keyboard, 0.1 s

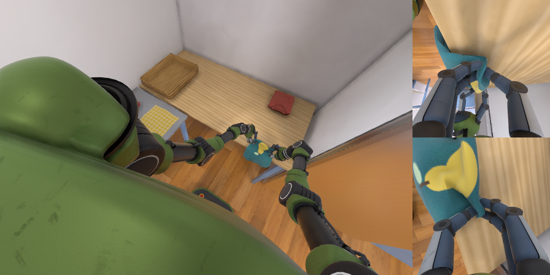R 464 914 367, -3 82 57, 63 -43 65, 0, tips 0 -12 144, 12 6 146, -12 2 146. L 349 914 441, 51 83 -21, 58 -15 80, 1, tips 0 10 144, 12 -7 146, -12 -8 146. Base. Camera 953, 0 89 45, 100 0 0

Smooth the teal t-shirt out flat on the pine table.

L> x1
